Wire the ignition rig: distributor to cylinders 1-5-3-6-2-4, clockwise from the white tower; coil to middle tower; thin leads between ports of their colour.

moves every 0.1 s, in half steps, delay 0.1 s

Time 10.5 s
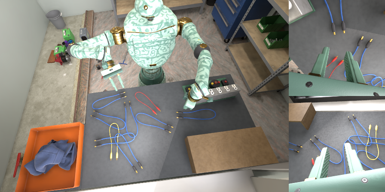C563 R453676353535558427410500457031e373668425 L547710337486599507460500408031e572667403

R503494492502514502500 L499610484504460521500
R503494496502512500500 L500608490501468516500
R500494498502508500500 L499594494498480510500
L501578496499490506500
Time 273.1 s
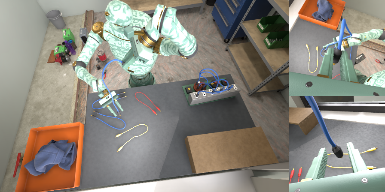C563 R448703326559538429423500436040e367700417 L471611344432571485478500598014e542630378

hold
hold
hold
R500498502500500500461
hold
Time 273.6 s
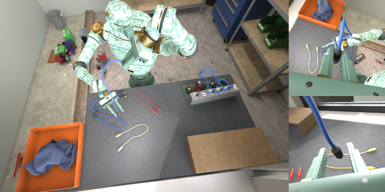C563 R449703325559538429423500436040e368700417 L471611344432571485478500598014e542630378

hold
hold
R500492502 L500512500
R498478502 L500534500
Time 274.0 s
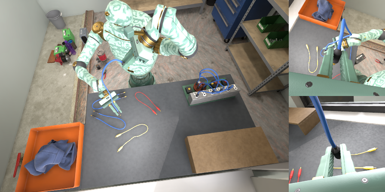C563 R449703325559538429423500436015e368700417 L471611344432571485478500598014e542630378

R494464501504504503500 L496558499500500502500
R486450502509514506500 L492582499
R473440503515524509500 L487600496500500502500
R462434506520530514500 L481608493500498502500
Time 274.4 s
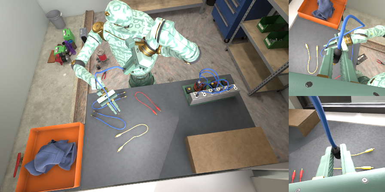C563 R447696326555541427420500440015e367694415 L470624343431571484478500598014e549640375

R452434508524538514500 L473610489499498504500
R443436510528546513500 L468608486
R437442513531550511500 L465598482499498504500
R432448515529552507500 L461584479
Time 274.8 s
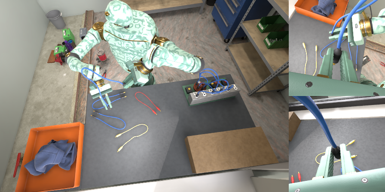C563 R437682327530558424407501464015e367674413 L464648340430569483477500597014e556654371

R430458518528554505500 L455568478500498502500
R430466520524556502500 L450556475500496502500e478512484
R429474522520558499500 L448544471500496502500e469510480
R428480526517558497500 L445530468498496502500e459508477
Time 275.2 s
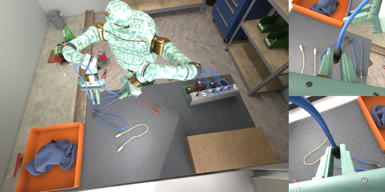C563 R422673331498574433400501504015e372656415 L454664335429568482475500597014e553661367

R433488525513554498500 L445520468498496502500e455504476
R443492523508548499500 L450510473e461498481
R458498517504536499500 L461506479
R472498511502526498500 L474500485500498502500
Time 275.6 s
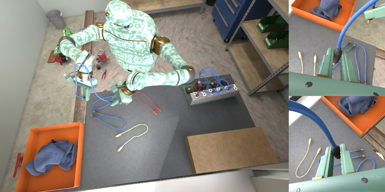C563 R407670336474580446410501544015e374647417 L442670328428567480473500596014e544662363

R483498507502516500500 L483498491
R495500505
hold
hold
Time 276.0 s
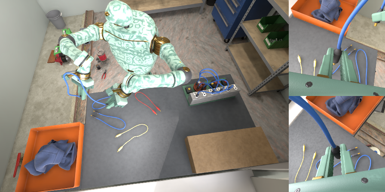C563 R403670337468581451417500555014e375645418 L438670326428566479472500596014e540662361

hold
hold
hold
hold
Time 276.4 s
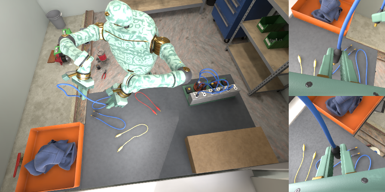C563 R403670338468581451416500555015e375646418 L438670326428566479472500596014e540662361

hold
B499501500
B498502501
B495505502
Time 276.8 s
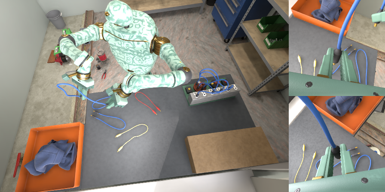C563 R403670338468581451416500555015e375646418 L438670326428566479472500596014e540662361

B492508502
B490511503
B488513504
B485515505
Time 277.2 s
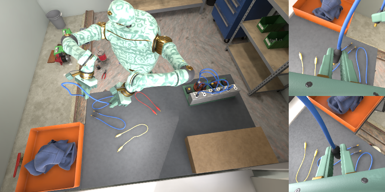C563 R408670339468581450416500554015e379646419 L443670327428566479472500596014e545662363

B483517505
B481520506
B478523507
B476525508
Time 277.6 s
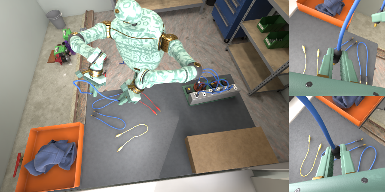C563 R420670342469581450415500553015e390646421 L455670331429566478470500595014e557662368

B474526508
B472528508
B471530509
B469532510
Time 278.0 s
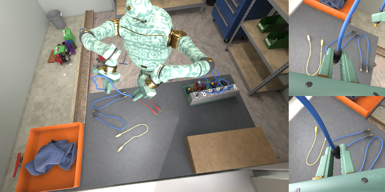C563 R439670346470581449414500551015e407646425 L474670336429566476468500595014e575662377

R502498500 B467533510
B466534510
B466535511
L500498502 B465536511
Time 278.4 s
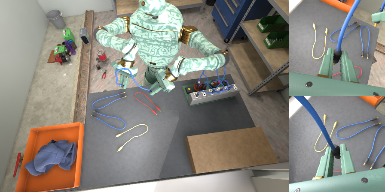C563 R462670353472581448412500548015e427646431 L498670344430566474465500594014e597662387

B464537511
B463538512
B462538512
B462539512
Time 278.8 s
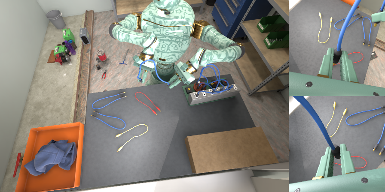C563 R488670361474581447411500545015e450646437 L523670353431566471461500592014e621662400

B463539512
B463538511
L500500500500500498500 B463537511
B463537511
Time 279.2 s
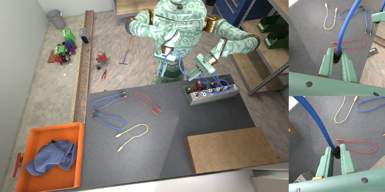C563 R514670371476581446409500542015e474646446 L550670364432566469458500591014e646662415

B464537511
B465536511
B466535511
B467534511
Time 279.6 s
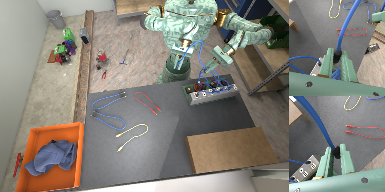C563 R542670382478581445408500538015e501646456 L578670377434567466455500589014e674661433

B468532510
B470530509
B471529509
B473528509
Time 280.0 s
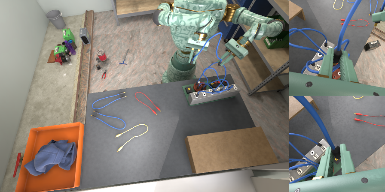C563 R561670391479581445407500536015e515646463 L597670387435567465452500588014e689661443

L500498502 B476525508
B478523507
B479521506
B481519506
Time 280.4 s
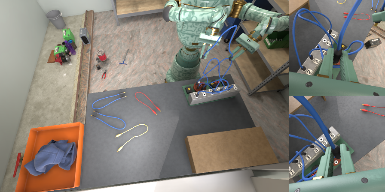C563 R578670398480581444406500533015e531646470 L614670395435567463450500587014e704662454

B484517505
B487514504
B489511503
B491509503
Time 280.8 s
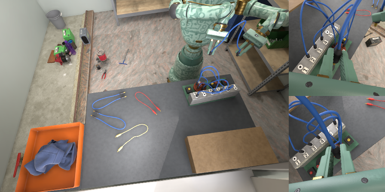C563 R589670404481581444405500532015e541646474 L625670402436567462449500586014e714661462

B494507502
B496504501
hold
hold
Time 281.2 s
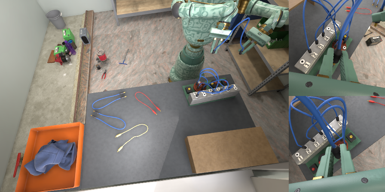C563 R593670407482581444405500531015e545646476 L630670404436567461448500586014e718661465

hold
hold
hold
hold
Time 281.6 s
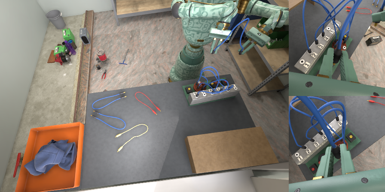C563 R593670406482581444405500531015e544646476 L629670404436567462448500586014e718661465

hold
hold
hold
hold
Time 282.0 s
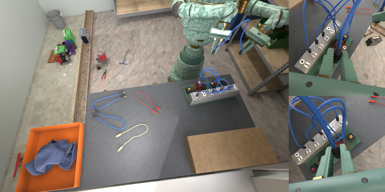C563 R593670406482581444405500531015e545646476 L629670404436567462448500586014e718661465

hold
R500502500 L500500502
R500520498498500502500 L500512502500500502500
R499540494493500503500e488510498 L500528500497500504500
R496564485489500502500e481522495 L500544500495500505500
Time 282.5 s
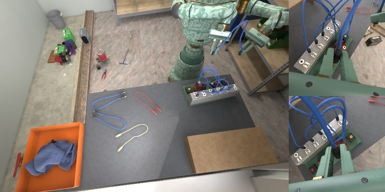C563 R593673406481580443405500531015e544647476 L629672404436566461448500586014e719662465

R498580479487500504500e483532491 L500554500495500507500
R498592475483500505500e494534487 L498562500494500509500
R499600473481500507500e497526491 L500568502494500509500
R497602471481500507500e506524489 L500568502494500511500
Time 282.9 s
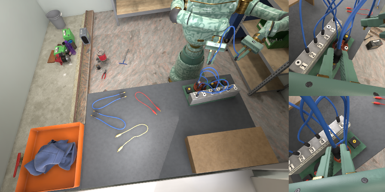C563 R592692401478572434405500532015e541652474 L629684404432561459448500586014e723670466

R497602473481500507500e520522489 L498568502494500511500
R497602473481500507500e528520489 L498570500494500509500e509528508
R498598475483498505500e531532487 L500568500494500509500e512542512
R498584479485500504500e527542486 L502556502494498509500
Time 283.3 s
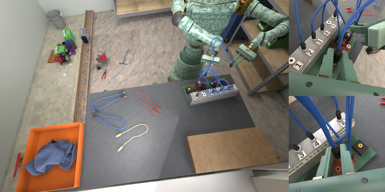C563 R591717393475559424405500532015e547660471 L629702404427552456448500586014e728682469

R496570485489500504500 L500548502495498507500
R498552489491500503500 L498534500
R499534494494500501500 L500522500498500502500
R500516500498500502500 L500512502
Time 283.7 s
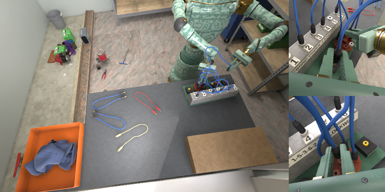C563 R591729390473554420405501532015e550667469 L628709403426549454448500585014e728687471

hold
hold
hold
R500502500
R498506500
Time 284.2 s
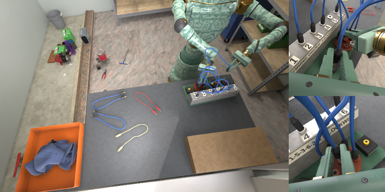C563 R591730390473553420405500532015e550669469 L628711403425548454448500585014e729688471

R498508500
R498508500
R498510502
R500510502
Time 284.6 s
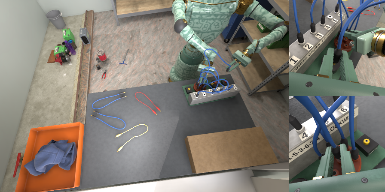C563 R591732390473553420405500532015e551670469 L628711403425548454448500585014e729688471

R500508502
R500508502
R500510502502500500500
R499512504
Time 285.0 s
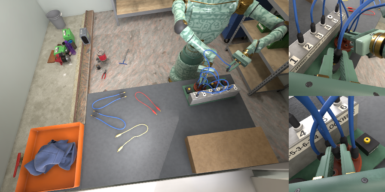C563 R591734390473553419405500532015e551672469 L628711403425548454448500585014e729688471

R499516504504500499500
R499520504
R499520504506500499500
R499524504508500499500
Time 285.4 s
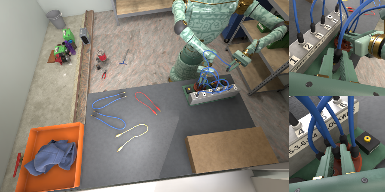C563 R591736390473553419405500532015e551673468 L628710404425548454448500585014e729688471

R499528504
R499530504509500497500
R499534506511500498500
R499536506511500498500
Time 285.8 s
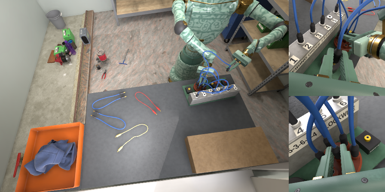C563 R591737390474554420405500531015e551674468 L628710404425548454448500585014e729688471

R499538506511500498500
R499542506513502498500
R499504496500500500500
hold
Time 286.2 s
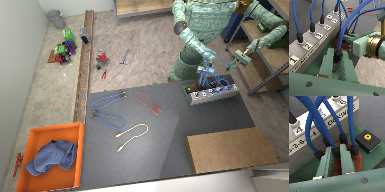C563 R591737390473554420405501532015e551674468 L628710404425548454448500585014e729688471

hold
hold
hold
hold
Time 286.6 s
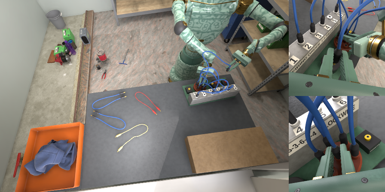C563 R591737390474553420405501531015e551674468 L628710404425548454448500585014e729688471

R499502496
R499500496
R499496496500500500500
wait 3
R500498500500500500500
hold
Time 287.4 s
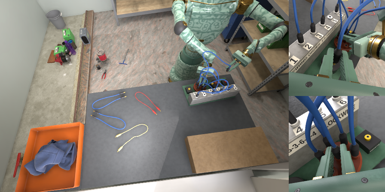C563 R591737390474554420405500531015e551674468 L628710404425548454448500585014e729688471

hold
hold
R500498502
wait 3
R500498502500500500510
R500498502500500500508
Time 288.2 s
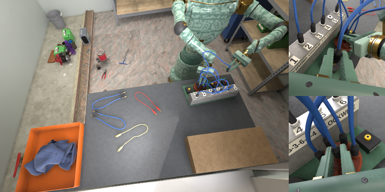C563 R591737390474554420405500531017e551673468 L628710403425548454448500585014e729688471

hold
hold
R502498502
R506494513498500500500e506484501
R511492530e512468502
